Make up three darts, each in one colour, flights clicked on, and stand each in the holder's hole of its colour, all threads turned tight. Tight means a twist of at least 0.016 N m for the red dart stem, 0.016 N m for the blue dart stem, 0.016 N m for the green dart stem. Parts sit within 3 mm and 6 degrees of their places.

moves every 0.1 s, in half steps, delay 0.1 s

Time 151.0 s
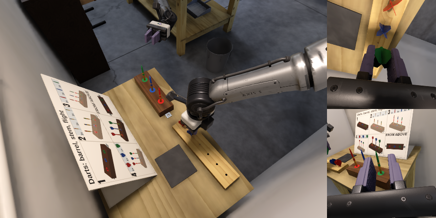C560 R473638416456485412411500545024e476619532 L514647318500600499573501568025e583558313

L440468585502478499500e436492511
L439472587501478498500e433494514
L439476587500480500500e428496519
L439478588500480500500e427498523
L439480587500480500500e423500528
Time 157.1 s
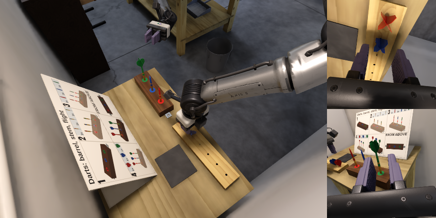C560 R473638416456485412411500545024e475619532 L513656320500600500580500560043e579561314

L503506497
L500500500498500499500
hold
hold
L499520502502502501500
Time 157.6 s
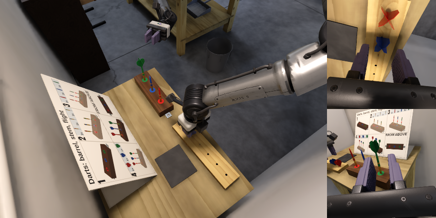C560 R473638416456485412411500545024e475619532 L514658318500600499581500559043e578562314

L499538502
L499544504
L499536502
L500520500
hold
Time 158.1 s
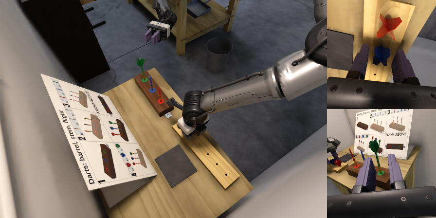C560 R473638416456485412411500545024e475619532 L513666319500600500581500558043e576567315

hold
L500500500500500500479
hold
L500500500
hold
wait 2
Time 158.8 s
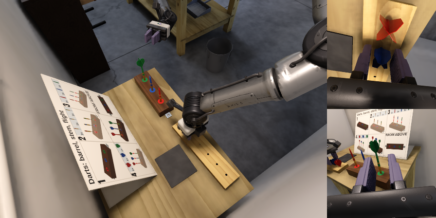C560 R473638416456485412411500545024e475619532 L513667319500600500581500558036e575567315

hold
hold
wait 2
L500484500
L499464502
L491442508500492500500
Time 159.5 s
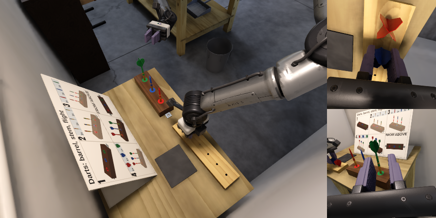C560 R473638416456485412411500545024e475619532 L513664319500600500581500558025e576567315

L483430522500484500500e506464493
L469430541501478498500e486466498
L456438558501474498500e472474502
L446448570500472500500e458482507
L445456574500472500500e449484510
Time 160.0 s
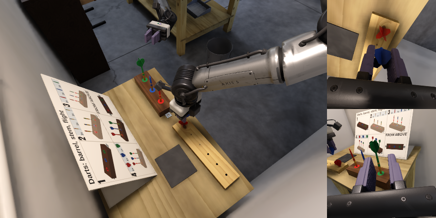C560 R473637416456485412411500545024e475618532 L505647329500600500569500572025e575559314

L445460576502472501500e442486514
L445464576502474501500e439488518
L443466575500474500500
L442466577500472500500
L442470579500472500500
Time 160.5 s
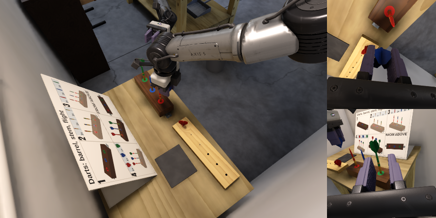C560 R473638416456485412411500545024e475619532 L490637349500600500548500588025e559555318

L442478577500474500500e427492535
Re500498500 L445492574502476501500
L452506565502478501500
L469520543500482500500
L488528519500488500500
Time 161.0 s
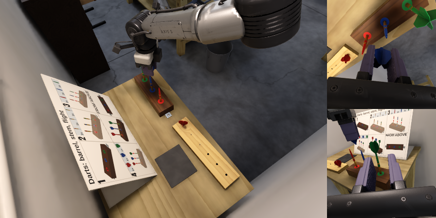C560 R473637416456485412411500545024e475618532 L477633367500600500528500596025e541554328

L496518505
L498506499500498500500
L500500500
hold
hold
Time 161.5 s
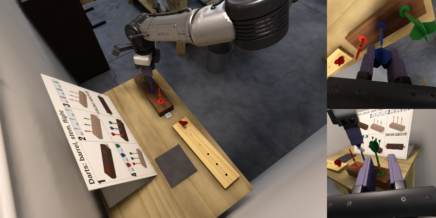C560 R473638416456485412411500545024e475619532 L475637370500600500523500597025e538557330

L500504500
L498508501
L499510502
L500510500
L500510500
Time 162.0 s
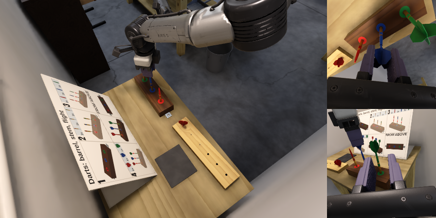C560 R473638416456485412411500545024e475619532 L475639370500600500523500597025e538558330

L500512500
L502514501
L504516501
L506518502
L506518502
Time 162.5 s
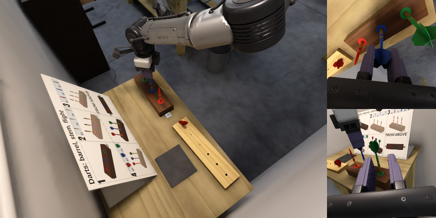C560 R473637415456485412411500545024e475619532 L475640370500600500523500597025e537559331

L504514501
hold
hold
L504506501
L502500501498500499515
hold
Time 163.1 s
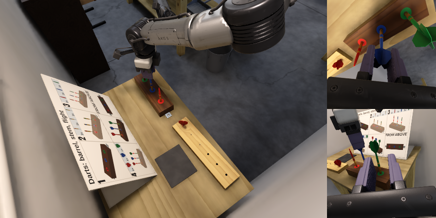C560 R473638415456485412411500545024e475619532 L475641370500600500523500597025e538560331

L500498500
hold
hold
hold
L500498500
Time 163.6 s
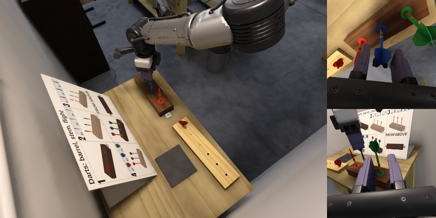C560 R473637416456485412411500545024e475619532 L475641370500600499523501597040e537559331

L500484500
L501468498500502500500
L511454484500510500500
L525450465501518498503
L541474445501526498500
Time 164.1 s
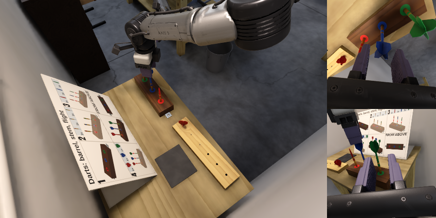C560 R473637416456485412411500545024e475619532 L475636370500600499524501597040e540556329

L554506430500530500500
L560528424500532500500e566504465
L558536423500532500500e567506470
L555540426500532500500e564514475
L554544428500532500500e558514479
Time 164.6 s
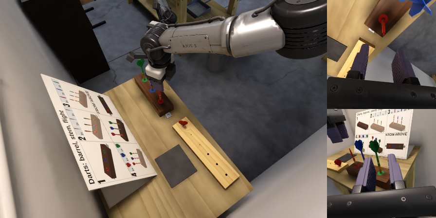C560 R473637416456485412411500545024e475619532 L490636351500600500551500586043e556555319

L554552430500532500500e555516483
L549554431500532500500e545520488
L542560441500530500500e533522493
L534560456500526500500
L522550473500520500500
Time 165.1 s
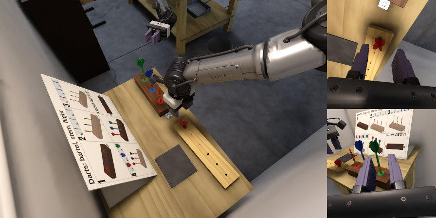C560 R473637416456485412411500545024e475618532 L503650332500600500574500567043e570559315

L510536486500512500500
L501520496500506500500
hold
hold
hold
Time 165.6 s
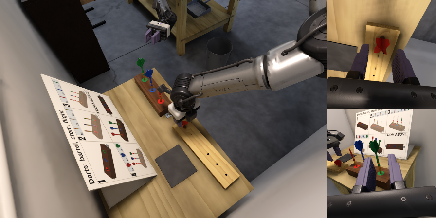C560 R473637416456485412411500545024e475619532 L506658329500600500581500558043e571564316

L501518498498498499500
L501536498
L502542501499498502500
L500534500
L500518500
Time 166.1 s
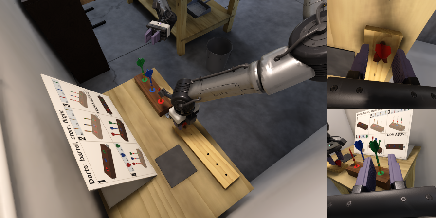C560 R473638416456485412411500545024e475619532 L506665328500600500580500560043e569567317

hold
L500500500
L500500500500500500479
hold
hold
hold
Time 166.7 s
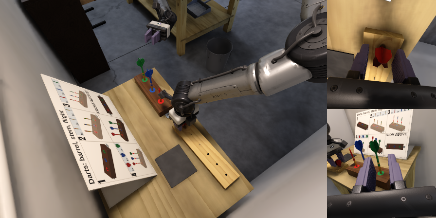C560 R473638416456485412411500545024e475619532 L506667328499600500580501559043e569569317

hold
hold
hold
hold
L500484500
L499464502500498500500
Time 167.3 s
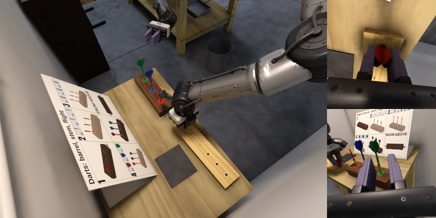C560 R473638416456485412411500545024e475619532 L506666328500600500580501559025e569569317

L490442512500486500500e504466493
L478430525500470500500e493464496
L462428543500460500500e477468502
L452434557501456498500
L446440565501454498500
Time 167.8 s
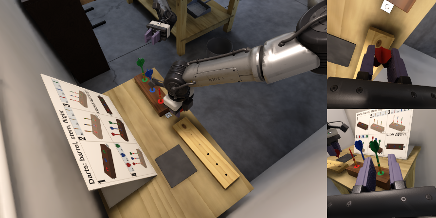C560 R473638415456485412411500545024e475619532 L500650335499600499564501577025e568561316

L444446569500452500500
L448454566500456500500
L450462558502460501500e451484519
L462480545502470501500
L477498529500480500500
